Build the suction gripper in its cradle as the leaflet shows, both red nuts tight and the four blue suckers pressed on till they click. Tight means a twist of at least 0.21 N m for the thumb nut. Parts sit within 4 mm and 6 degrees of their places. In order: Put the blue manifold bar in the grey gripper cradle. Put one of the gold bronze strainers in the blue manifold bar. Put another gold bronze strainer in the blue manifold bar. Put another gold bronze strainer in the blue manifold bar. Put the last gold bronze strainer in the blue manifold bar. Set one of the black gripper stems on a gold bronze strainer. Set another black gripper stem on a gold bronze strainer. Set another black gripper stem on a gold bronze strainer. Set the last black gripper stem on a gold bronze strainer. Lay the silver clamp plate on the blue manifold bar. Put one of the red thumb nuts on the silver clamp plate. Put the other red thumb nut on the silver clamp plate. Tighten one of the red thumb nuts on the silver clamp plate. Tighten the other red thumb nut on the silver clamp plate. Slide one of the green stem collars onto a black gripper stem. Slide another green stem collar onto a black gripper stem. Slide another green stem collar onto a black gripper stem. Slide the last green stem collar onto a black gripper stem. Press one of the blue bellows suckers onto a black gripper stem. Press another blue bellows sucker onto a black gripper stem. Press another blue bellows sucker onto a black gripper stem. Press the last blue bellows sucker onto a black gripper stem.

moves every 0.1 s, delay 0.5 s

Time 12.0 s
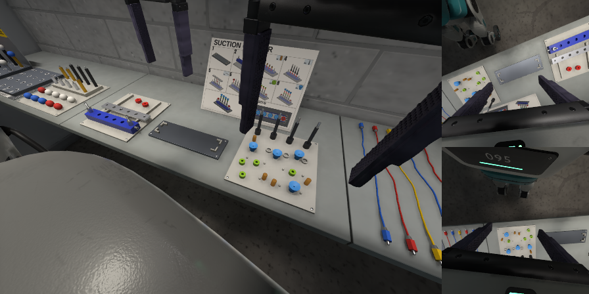C547 R524538284500600500420500560128e583492243 L467541357500600500420500560128e411488309 E537547

hold
L499500500
L497500500500501500500
L492500500500502500500
L487501500501503500500e492501494
L482501500501504501500e489501492
L479502499501505501500e487504492
L475504498501506501500e483507490
L472506497500508501500e481509489
L471507495500510500500e480511489
L472511494499511500500e480514489
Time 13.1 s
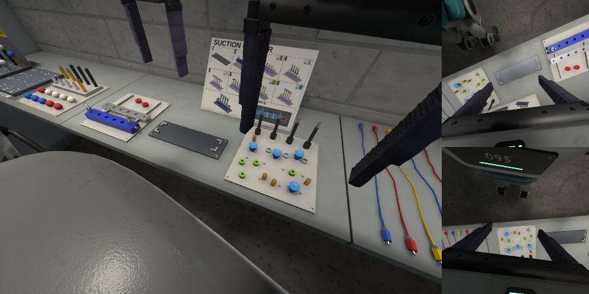C547 R524538284500600500420500560128e583492243 L464541357500600500422500562128e408488308 E537547

L473514493499513500500e481517490
L475516492499515500500e481519490
L479518490498516500500e482521492
L483520489498518500500e484522494
L488522490498520499500
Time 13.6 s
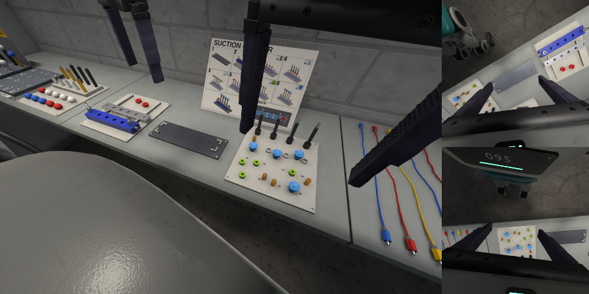C547 R524538284500600500420500560128e583492243 L450544355500600502431499572128e399493303 E537547

L492522490498521499500
L497522490499523499500e491526501
L502521490499524499500e493529505
L505520492499524499500e496524506
L508518493500524500500e499522508
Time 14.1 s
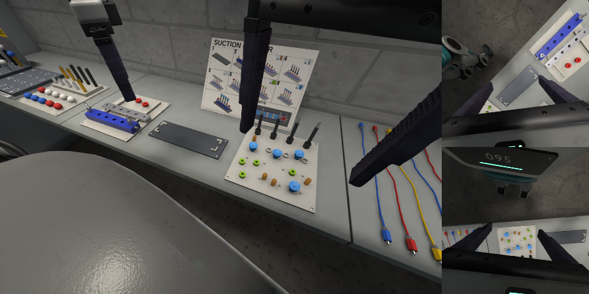C547 R524538284500600500420500560128e583492243 L438553351501600499455501589128e388505298 E537547

L510515493501524500500e501523510
L511513494501523500500e502518509
L512511496501521500500e504513510
L511509496501519501500e504513510
L510506497502518501500e504511509
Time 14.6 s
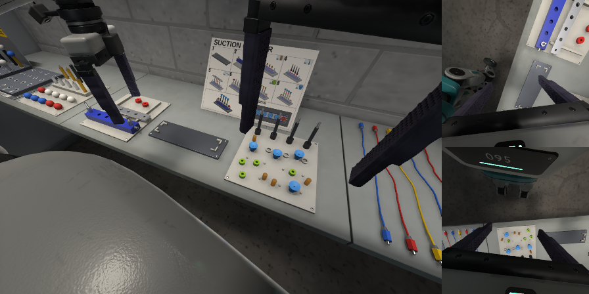C547 R524538284500600500420500560128e583492243 L437565345503600496498504600128e383519298 E537547

L509504498502516500500e505508508
L508503499501512500500e504506507
L506503499501509501500
L504502499501507501500
L502500499
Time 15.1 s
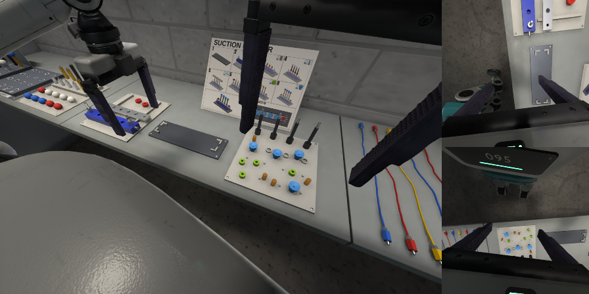C547 R524538284500600500420500560128e583492243 L443572343501600497540502592128e384528303 E537547

L501500500500501500500
hold
hold
hold
B500500502
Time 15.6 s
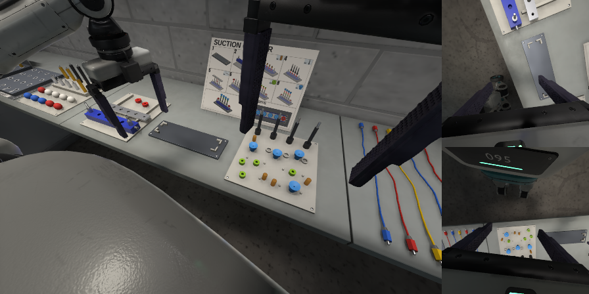C547 R524538284500600500420500560128e583492243 L447573342500600500559500581128e386531306 E537547

B500500507
B500500514
B500500522
B500500529
L499500500 B500500535
B500500541
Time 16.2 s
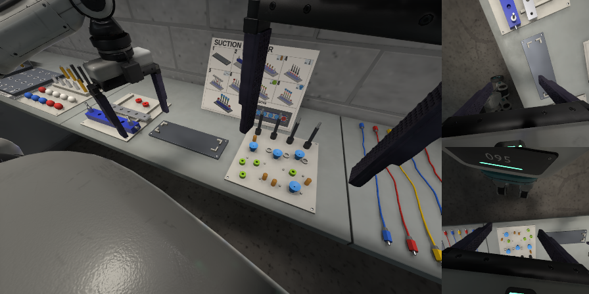C547 R524538284500600500420500560128e583492243 L447573342500600500560500580128e386531307 E537547

R499500500 B500500547
B500500553
L499500499 B500500559
B500500564
B500500568
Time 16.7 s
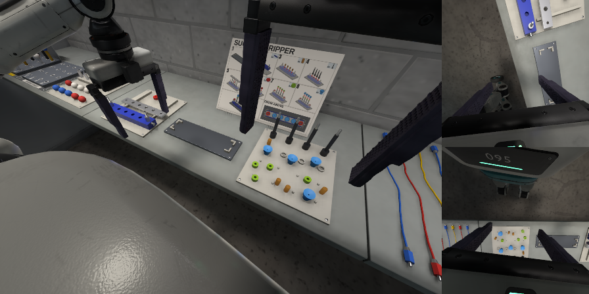C547 R524538284500600500420500560128e584492241 L447573342500600500560500580128e387531308 E537547

B500500572
B500500575
B500500578
B500500580
B500500582
